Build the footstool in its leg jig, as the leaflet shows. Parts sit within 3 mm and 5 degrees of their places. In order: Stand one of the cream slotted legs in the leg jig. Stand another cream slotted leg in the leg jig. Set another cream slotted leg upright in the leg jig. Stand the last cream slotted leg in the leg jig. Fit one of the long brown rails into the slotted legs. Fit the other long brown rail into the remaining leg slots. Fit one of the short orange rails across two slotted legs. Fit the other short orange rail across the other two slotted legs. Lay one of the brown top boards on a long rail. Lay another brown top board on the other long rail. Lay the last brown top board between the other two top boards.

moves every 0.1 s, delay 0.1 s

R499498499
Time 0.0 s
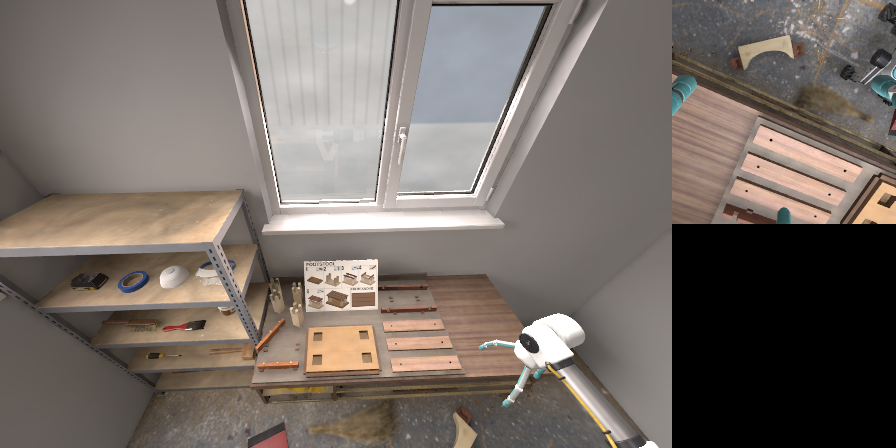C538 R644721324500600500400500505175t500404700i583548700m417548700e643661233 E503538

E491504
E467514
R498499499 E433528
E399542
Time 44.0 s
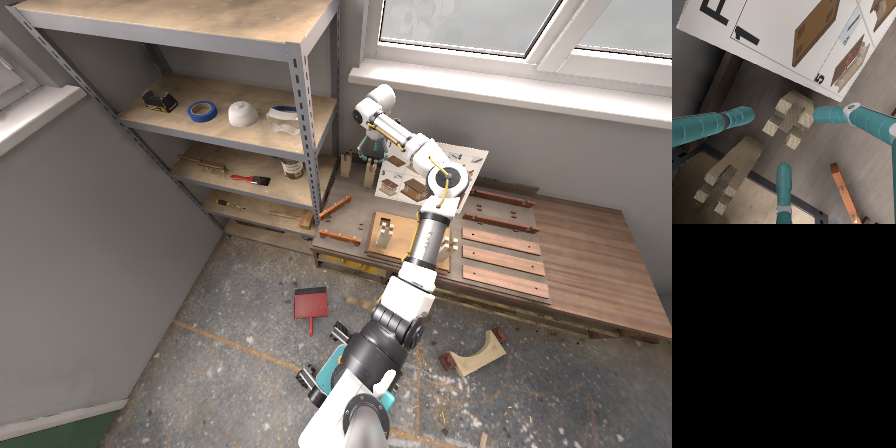C561 R540684442508598516473517405063t500462699i533519699m467519699e571618345 E450560

hold
hold
R500509499500499500500
R499521500
R499535500
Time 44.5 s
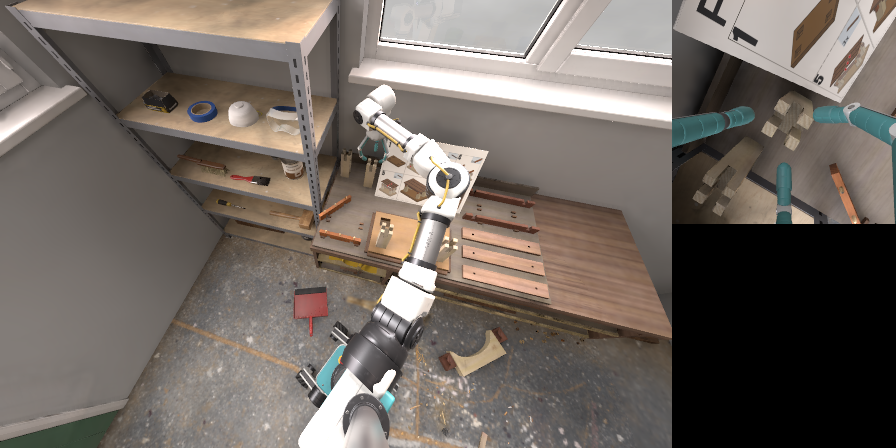C560 R540685443508598516474517405063t500462699i533519699m467519699e571618345 E450560

R500543500
R501544499
R501542498
R500535498
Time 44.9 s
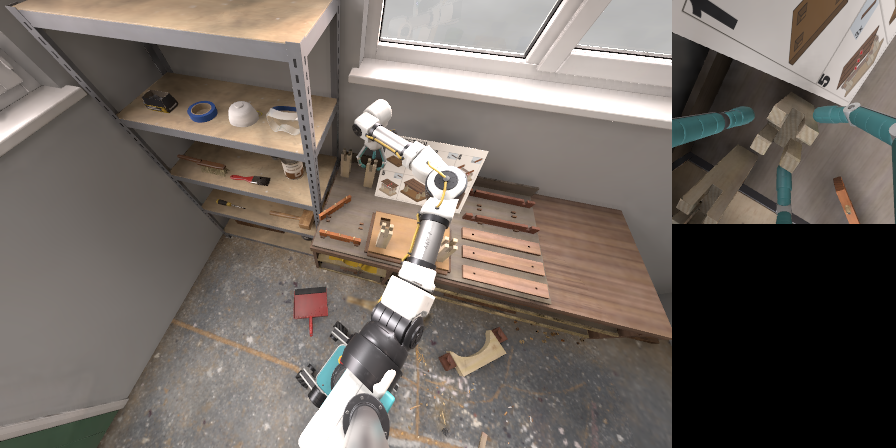C560 R539698443508598516474517405063t500462699i533519699m467519699e573623346 E450560

R500527497
R500516498
hold
hold
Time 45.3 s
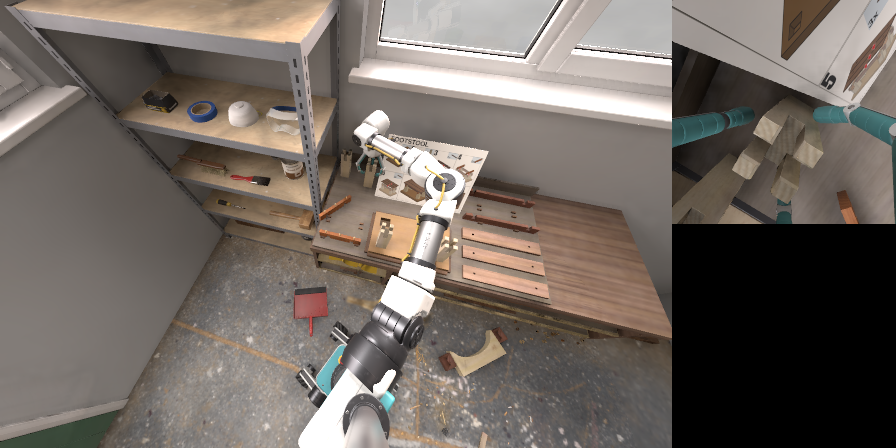C561 R539707443508598516474517405063t500462699i533519699m467519699e574627347 E450560

R500499497
hold
hold
Rt500514500i488493500m512493500
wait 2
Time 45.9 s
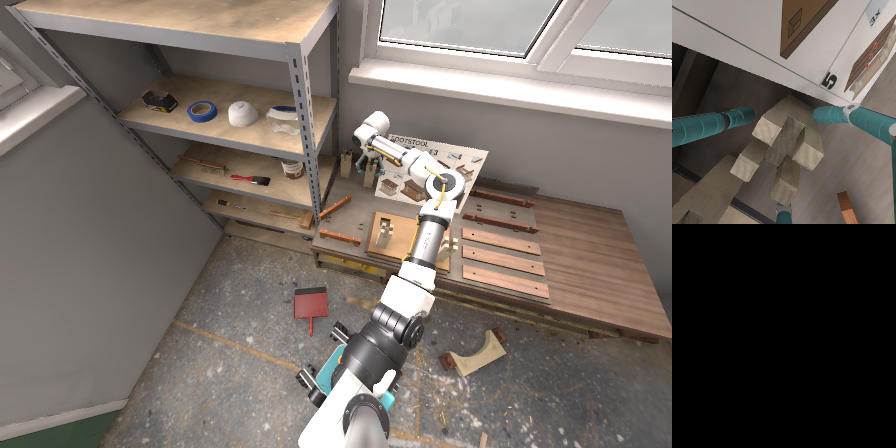C560 R539708443508598516474517405058t500465700i531518699m469518700e574627347 E450560

Rt500504500i489495499m510495499
Rt500506499i484493498m515493497
Rt500508499i480492497m520492496
Rt500511498i477492495m524492494
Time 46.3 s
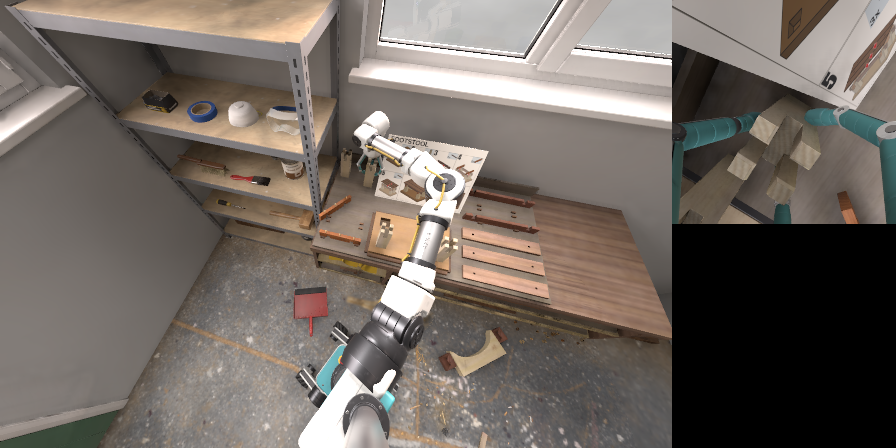C560 R539708443507598516474517405045t500473700i526514701m473513701e574627347 E450560

Rt500513497i474492493m526492493
Rt500515497m527493493
hold
hold
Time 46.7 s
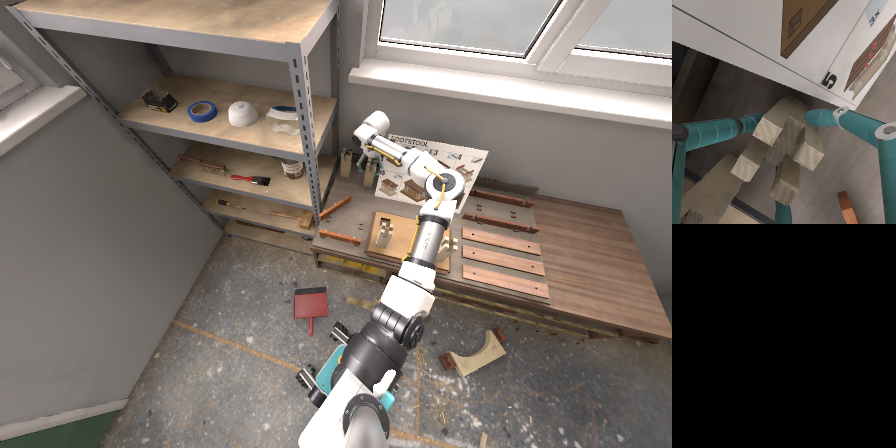C560 R539708443508598516474517405043t500475700i526515701m474515701e574627347 E450560

hold
R500492496
R499484493
R494476484500499500500e503491496
R489471472
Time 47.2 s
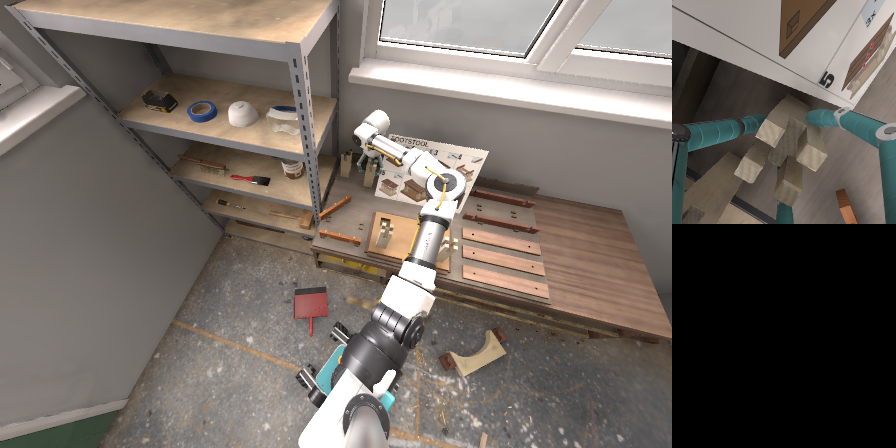C561 R539706442507598516474517405043t500477700i526516701m474516701e574627347 E450560

R485469457499499500500
R484470446
R487474439498500500500
R492478437e536515482
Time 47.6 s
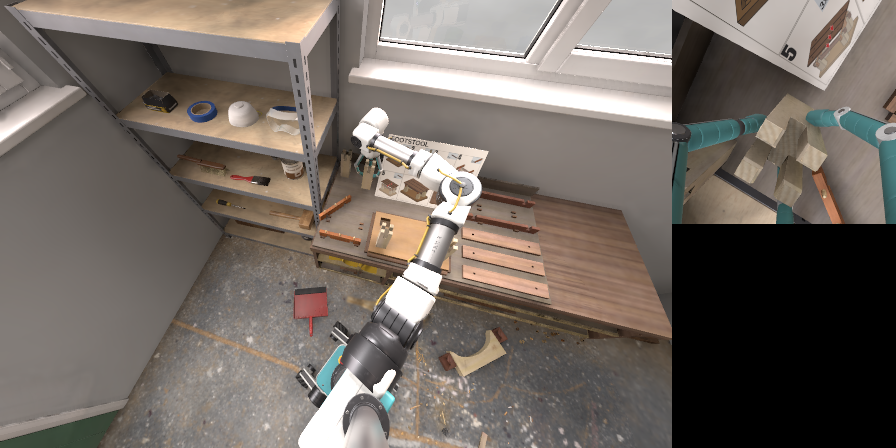C561 R535697430507599515475517405043t500477700i526516701m474516701e581625343 E450560

R499484439498499500500e533504478
R506489442e531492473
R514494444e530481467
R524498443e532476459
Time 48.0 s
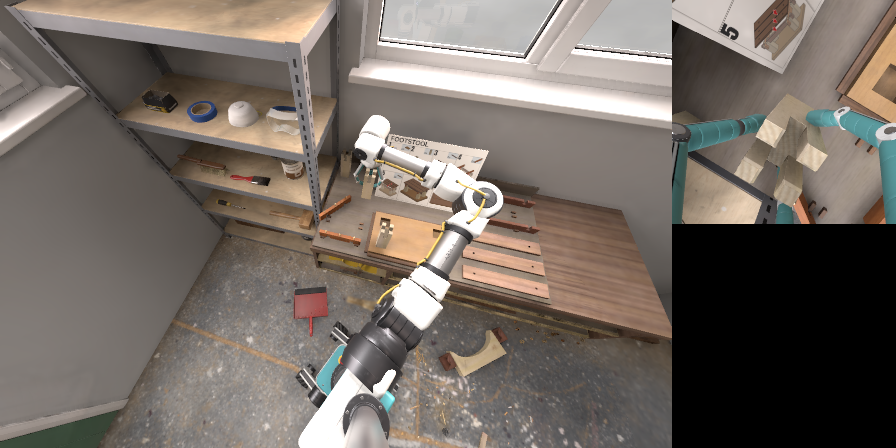C561 R534692411507599515476516404043t500477700i526516701m474516701e593626335 E450560

R533501442498500500500e534479454
R539503443
R540504446
R538503451
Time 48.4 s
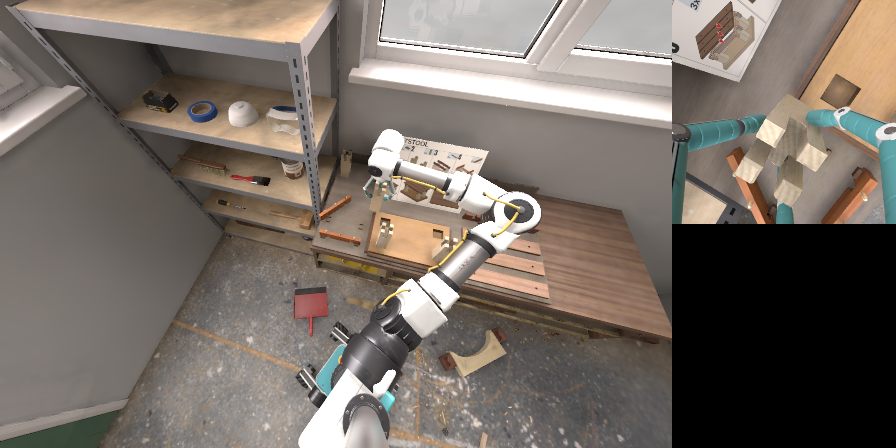C560 R544693394507599514476515404043t500477700i526516701m474516701e604618321 E450560

R531505458
R521508470
R512511481
R505509491
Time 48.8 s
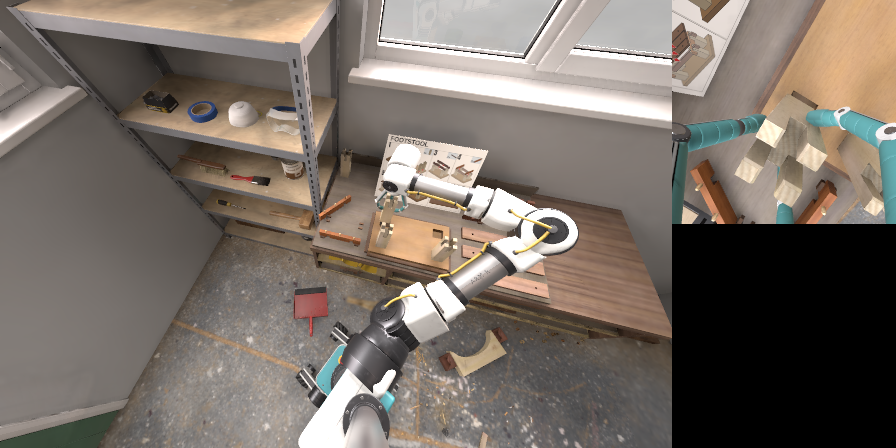C560 R554695382507599513476515404043t500477700i526516701m474516701e611612306 E450560

hold
hold
hold
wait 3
R499498500
